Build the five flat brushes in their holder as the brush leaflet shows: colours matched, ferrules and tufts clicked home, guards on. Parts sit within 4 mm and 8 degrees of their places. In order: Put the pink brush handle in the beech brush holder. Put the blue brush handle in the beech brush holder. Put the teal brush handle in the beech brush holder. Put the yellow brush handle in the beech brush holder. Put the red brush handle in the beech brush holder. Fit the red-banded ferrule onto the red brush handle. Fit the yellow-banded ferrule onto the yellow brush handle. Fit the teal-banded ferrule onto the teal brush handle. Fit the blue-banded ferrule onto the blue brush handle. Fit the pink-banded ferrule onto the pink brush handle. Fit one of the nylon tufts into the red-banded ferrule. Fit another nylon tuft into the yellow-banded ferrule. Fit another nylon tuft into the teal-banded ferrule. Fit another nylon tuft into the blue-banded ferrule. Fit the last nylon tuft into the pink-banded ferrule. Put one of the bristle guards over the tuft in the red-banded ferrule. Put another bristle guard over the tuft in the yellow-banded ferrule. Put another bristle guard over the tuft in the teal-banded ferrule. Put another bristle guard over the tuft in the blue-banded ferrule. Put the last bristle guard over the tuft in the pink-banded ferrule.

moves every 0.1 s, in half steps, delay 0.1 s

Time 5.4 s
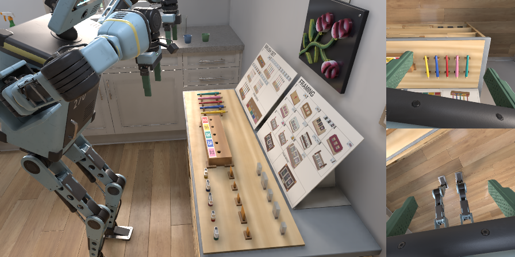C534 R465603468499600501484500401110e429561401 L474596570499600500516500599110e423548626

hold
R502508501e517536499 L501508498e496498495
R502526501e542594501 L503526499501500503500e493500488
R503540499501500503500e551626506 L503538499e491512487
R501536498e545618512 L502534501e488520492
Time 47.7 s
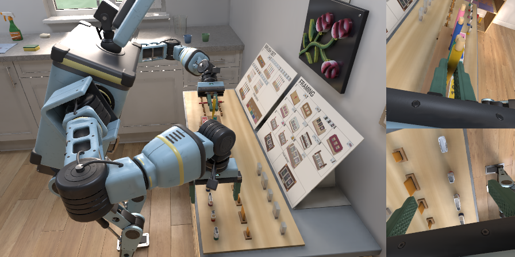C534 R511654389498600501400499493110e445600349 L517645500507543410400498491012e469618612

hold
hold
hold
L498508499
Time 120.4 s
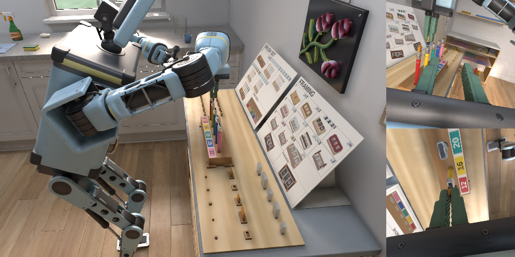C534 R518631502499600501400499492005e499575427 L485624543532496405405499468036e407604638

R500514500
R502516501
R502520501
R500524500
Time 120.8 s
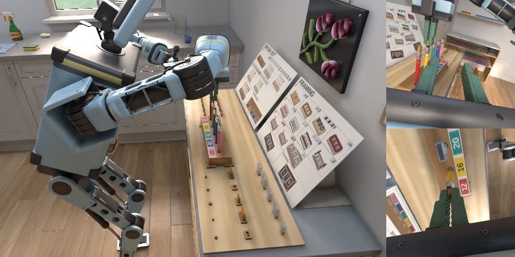C534 R518635502499600501400499492005e499577427 L485624543532496405405499468036e407604638

R499524497
R499524497
hold
R503512499
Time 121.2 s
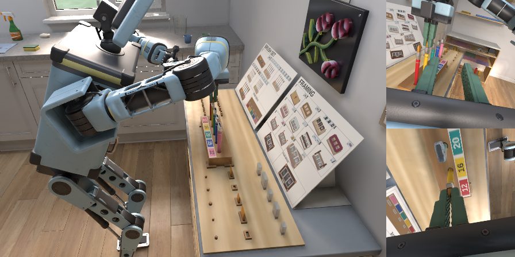C534 R518635502500600501400500492005e499577427 L485624543532496405405499468036e407604638

R501500498
R500492500
R500486500
R500488500
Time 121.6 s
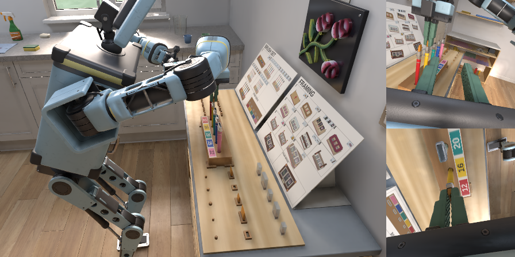C534 R518633502499600501400499492005e499576427 L485624543532496405405499468036e407604638

hold
hold
R500506500
R500512500500500500528
R500510500
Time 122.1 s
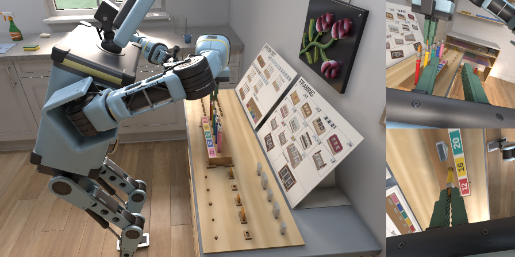C534 R518634502499600501400499492005e499577427 L485624543532496405405499468036e407604638

hold
hold
R500496500
R500476496
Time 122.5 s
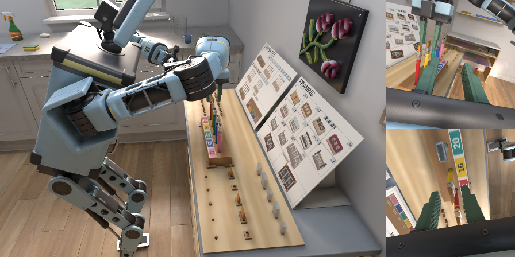C534 R518635502499600501400499492033e499577427 L485624543532496405405499468036e407604638

R501458487
R507464452e488476456
R513480413
R516492394
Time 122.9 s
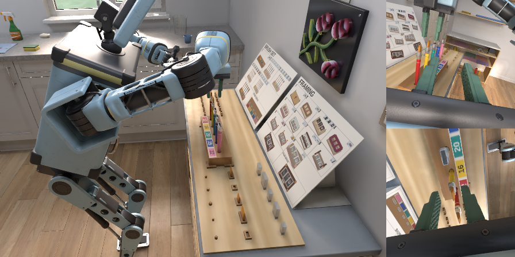C534 R519628494499600501400499492033e497573417 L485624544532496405405499468036e407604638

R517498392
R516500394
R516500394
R516500394e467510419
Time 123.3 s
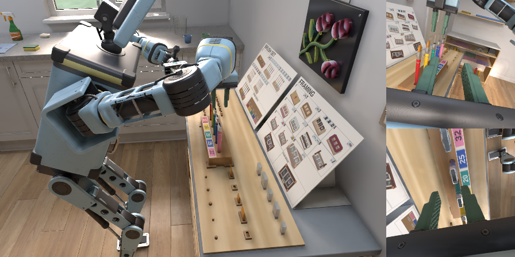C534 R523627470499600501400499492033e492576397 L485624543532496405405499468036e407604638

R516502394e462508423
R515500393
R516502394
R516508394
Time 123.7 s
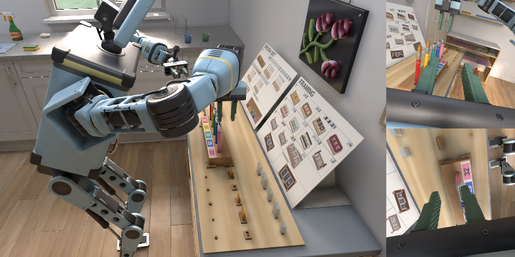C534 R526627446499600501400499492033e483579380 L485623543532496405405499468036e407604638

R516516394
R516528398e460526448
R515540403e459526452
R513554413e466528461
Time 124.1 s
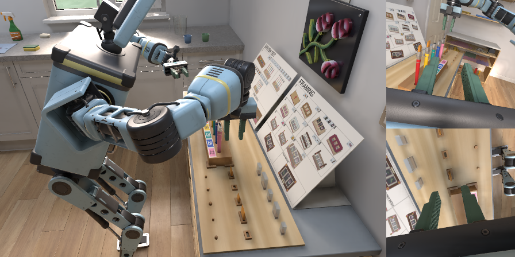C534 R529632423499600501400499492033e474586368 L485624543532496405405499468036e407604638

R513572425
R509588442
R507594457
R505590474
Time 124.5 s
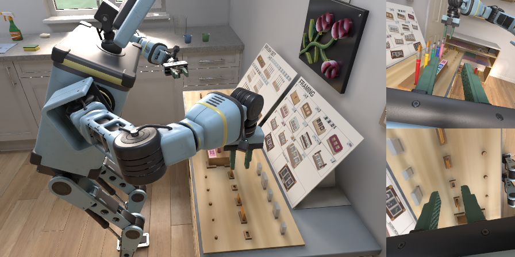C534 R531649408498600500400498492033e470594362 L485624543532496405405499468036e407604638

R503578488
R500556496
R498534499
R500516500
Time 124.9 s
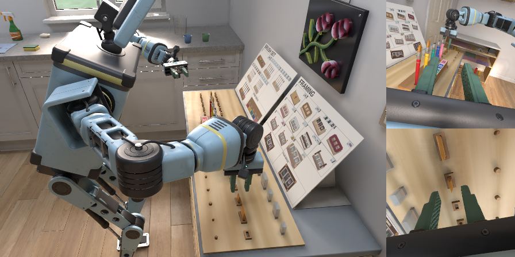C534 R532664405498600500400498492033e470599362 L485624543532496405405499468036e407604638

hold
hold
hold
R500516500
R500530500e503502502
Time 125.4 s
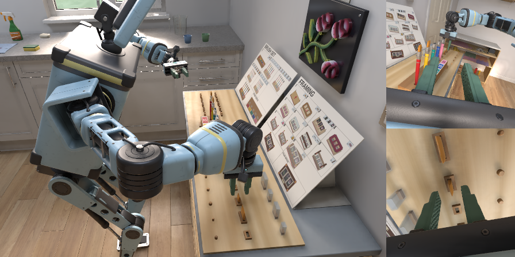C534 R532666405499600500400499492033e470599362 L485624543532496405405499468036e407604638

R500534500
R502526501
R500518500
R500508500
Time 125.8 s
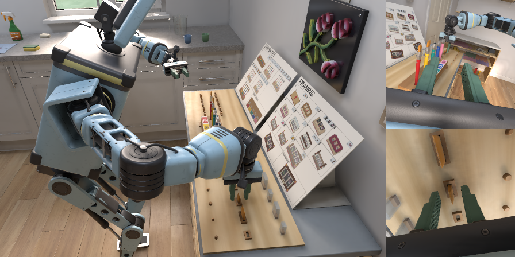C534 R532673405498600500400498492033e471600362 L485624543532496405405499468036e407604638

R500504500
hold
hold
R500500500500500500467
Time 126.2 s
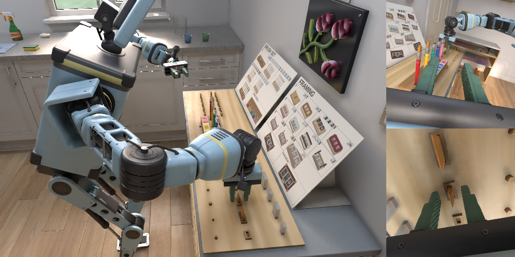C534 R532673405499600500400499492033e471601362 L485624543532496405405499468036e407604638

hold
hold
hold
hold
